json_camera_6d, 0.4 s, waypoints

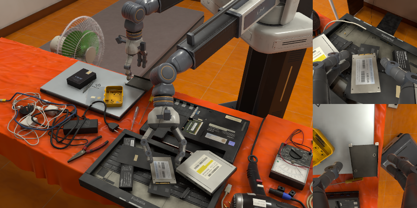R -84 -137 1306, -1 78 63, 44 -56 70, 87, tips 0 -53 145, 12 51 147, -12 51 147. L 22 156 930, 1 99 -15, -100 0 -6, 61, tips 0 40 145, 12 -38 146, -12 -38 146. Camera 1497, 2 -79 -61
{"right": {"position": [-0.084, -0.137, 1.306], "rotation": [-0.898, -0.284, 0.336, 0.439, -0.560, 0.702], "gripper": 0.087, "thumb": [0.000, -0.053, 0.145], "index": [0.012, 0.051, 0.147], "middle": [-0.012, 0.051, 0.147]}, "left": {"position": [0.022, 0.156, 0.930], "rotation": [0.061, -0.153, -0.986, -0.998, -0.001, -0.061], "gripper": 0.061, "thumb": [0.000, 0.040, 0.145], "index": [0.012, -0.038, 0.146], "middle": [-0.012, -0.038, 0.146]}}

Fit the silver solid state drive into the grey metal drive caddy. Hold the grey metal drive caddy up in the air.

{"right": {"position": [-0.085, -0.125, 1.315], "rotation": [-0.899, -0.283, 0.335, 0.438, -0.561, 0.702], "gripper": 0.087, "thumb": [0.000, -0.053, 0.146], "index": [0.012, 0.052, 0.147], "middle": [-0.012, 0.052, 0.147]}, "left": {"position": [0.022, 0.162, 0.943], "rotation": [0.061, -0.153, -0.986, -0.998, 0.000, -0.061], "gripper": 0.061, "thumb": [0.000, 0.040, 0.145], "index": [0.012, -0.039, 0.147], "middle": [-0.012, -0.039, 0.147]}}
